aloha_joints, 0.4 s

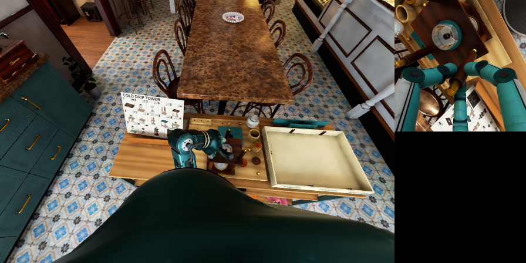R joints 1 2 143 -61 -108 -136, 351 -140 349, 16 -30 -94, -11 94 -32, 14, tips 0 -14 151, 13 8 151, -14 8 151. Torso joints 834. Base. Head -11 59. Camera 98 -13 934, 51 -10 -85, -19 -98 0
[0.020, 0.038, 2.497, -1.060, -1.884, -2.381, 0.09, 0.000, -0.014, 0.151, 0.013, 0.008, 0.151, -0.014, 0.008, 0.151, 0.834, 0.000, 0.000, 0.000, -0.191, 1.024]

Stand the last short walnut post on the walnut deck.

[0.064, 0.011, 2.483, -0.991, -1.863, -2.339, 0.14, 0.000, 0.010, 0.135, -0.021, -0.009, 0.123, 0.020, -0.011, 0.121, 0.834, 0.000, 0.000, 0.000, -0.191, 1.024]
